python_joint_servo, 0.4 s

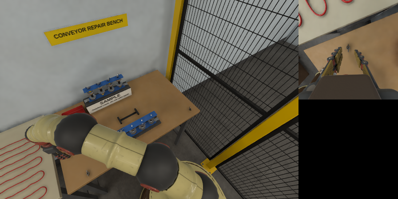R joints -54 43 25 62 0 49 -33, 458 583 70, 0 0 -100, 100 -5 0, 44. Torso joints 273. Base. Camera 49 177 937, 59 -19 -78, -30 -95 1
arm.servo_j([-0.937, 0.753, 0.442, 1.085, 0.003, 0.859, -0.582])
arm.gripper.move(0.044)
torso.move(0.273)
base.move(0.000, 0.000, 0.000)

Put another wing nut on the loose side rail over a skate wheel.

arm.servo_j([-0.941, 0.789, 0.440, 1.061, 0.004, 0.851, -0.571])
arm.gripper.move(0.031)
